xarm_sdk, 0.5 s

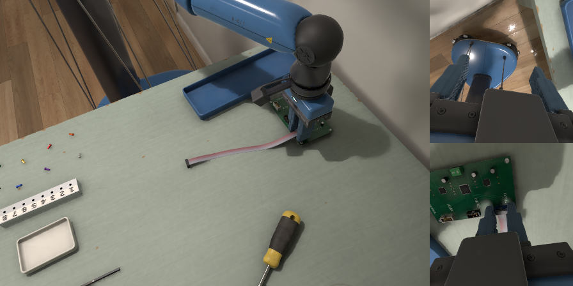R 604 -457 30, 0 0 -100, 59 -80 0, 19. L 454 -83 116, 0 0 -100, 0 -100 0, 94. Camera 573 -884 597, -20 53 -82, 97 21 -10
right.set_servo_cartesian([604.3, -457.4, 29.7, -179.8, 0.1, 36.5])
right.set_gripper_position(175)
left.set_servo_cartesian([453.6, -83.2, 116.0, -180.0, 0.0, 0.0])
left.set_gripper_position(850)

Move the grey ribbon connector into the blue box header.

right.set_servo_cartesian([604.1, -457.3, 44.8, -179.9, 0.2, 36.5])
right.set_gripper_position(289)
left.set_servo_cartesian([453.2, -83.2, 115.8, -180.0, 0.0, 0.0])
